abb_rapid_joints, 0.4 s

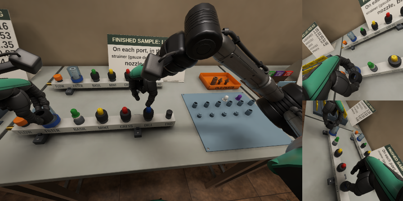R joints 71 53 -42 137 73 -90 38, 393 -97 167, 0 0 -100, 82 57 0, 13, tips 15 27 125, 15 67 125, 7 43 74, -10 40 66, -22 39 60. L joints 134 66 -109 137 74 -80 79, 427 174 152, -1 -2 -100, -99 -12 2, 30, tips 15 -26 124, 24 -70 125, 6 -70 124, -10 -42 56, -22 -42 51. Torso joints 220. Base. Head -19 36. Camera 150 -28 407, 67 -26 -69, -32 -95 5
T_ROB_R: MoveAbsJ [71.3,53.5,-42.1,137.4,72.9,-90.3,37.5], vmax, fine, tool0;
T_ROB_R: g_MoveTo 12.7;
T_ROB_R: Set_thumb [15.1,27.3,124.6];
T_ROB_R: Set_index [15.3,66.8,125.1];
T_ROB_R: Set_middle [6.6,43.2,73.8];
T_ROB_R: Set_ring [-10.2,39.9,65.9];
T_ROB_R: Set_little [-21.7,38.7,59.8];
T_ROB_L: MoveAbsJ [134.0,65.8,-109.3,137.1,73.8,-79.7,79.3], vmax, fine, tool0;
T_ROB_L: g_MoveTo 29.5;
T_ROB_L: Set_thumb [15.3,-25.9,123.7];
T_ROB_L: Set_index [24.3,-70.5,124.9];
T_ROB_L: Set_middle [6.1,-70.3,124.3];
T_ROB_L: Set_ring [-10.4,-42.2,56.1];
T_ROB_L: Set_little [-21.7,-41.5,51.3];
Set_torso [219.7];
Set_base [0.0,0.0,0.0];
Set_head [-18.9,35.5];

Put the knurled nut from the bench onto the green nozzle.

T_ROB_R: MoveAbsJ [71.3,53.5,-42.1,137.4,72.9,-90.2,37.5], vmax, fine, tool0;
T_ROB_R: Set_thumb [15.0,26.8,124.6];
T_ROB_R: Set_index [15.2,66.6,125.1];
T_ROB_R: Set_middle [6.6,43.3,73.9];
T_ROB_R: Set_ring [-10.3,39.9,65.8];
T_ROB_R: Set_little [-21.4,38.7,59.8];
T_ROB_L: MoveAbsJ [132.4,37.4,-110.2,119.1,86.4,-102.4,129.5], vmax, fine, tool0;
T_ROB_L: g_MoveTo 14.7;
T_ROB_L: Set_thumb [17.3,-47.7,116.6];
T_ROB_L: Set_index [22.5,-58.3,122.0];
T_ROB_L: Set_middle [5.9,-58.9,120.6];
T_ROB_L: Set_ring [-10.6,-42.5,55.7];
T_ROB_L: Set_little [-21.3,-41.5,51.3];
